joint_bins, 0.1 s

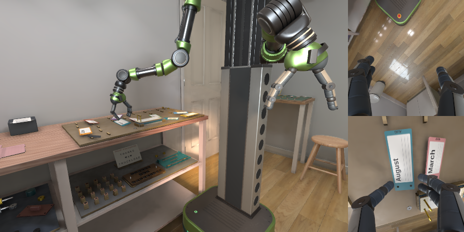R joints 38 6 74 19 -58 137, 431 -474 65, -19 -1 -98, -98 3 19, 50, tips 0 -34 145, 12 33 147, -12 33 147. L joints 22 -12 116 -42 -110 -89, 321 391 214, 0 0 -100, -58 82 0, 126, tips 0 75 145, 12 -74 147, -12 -74 147. Torso joints 839. Base. Camera 872 527 295, -63 -74 -22, -76 65 -3

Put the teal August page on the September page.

128 128 128 128 128 128 101 128 128 128 128 128 128 128 128 128 128 128 128 128 128 128 255 128 128 128 128 128 128 128 128 128 128 128 128 128
